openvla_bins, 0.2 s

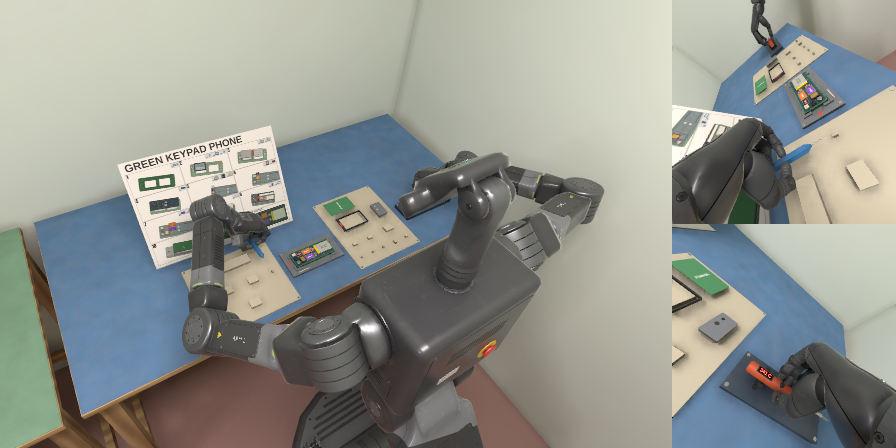R 280 -91 1430, -8 68 72, -56 -63 54, 12, tips 15 32 124, 21 60 126, 4 60 125, -13 60 122, -28 56 109. L -235 64 1243, -8 67 74, -79 41 -46, 2, tips 18 -34 106, 18 -57 107, 6 -45 63, -10 -43 56, -22 -42 51. Base. Camera 1015, 9 -67 -74

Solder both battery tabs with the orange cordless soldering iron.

128 129 129 128 128 128 0 128 127 128 128 129 128 128 128 128 128 128 128 128 128 128 128 128 128 128 128 128 0 128 128 128 128 128 128 128 128 128 128 128 128 128 128 128 128 128 128
